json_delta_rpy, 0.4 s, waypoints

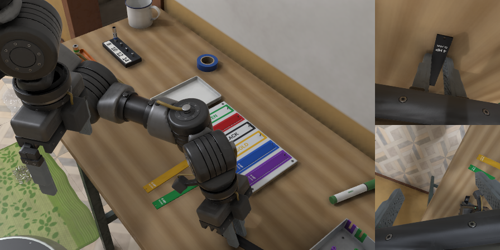R 456 7 275, 0 0 -100, 0 100 0, 110. L 721 88 15, 32 -12 -94, 36 93 0, 19. Camera 734 -327 746, -18 67 -72, 97 26 0

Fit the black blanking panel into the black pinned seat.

{"right": {"position": {"x": 0.4, "y": 0.5, "z": -0.8}}, "left": {"position": {"x": 0.7, "y": 0.8, "z": 7.8}, "rotation": {"roll": 0.0, "pitch": 0.0, "yaw": 0.2}, "grip": 0.00}}
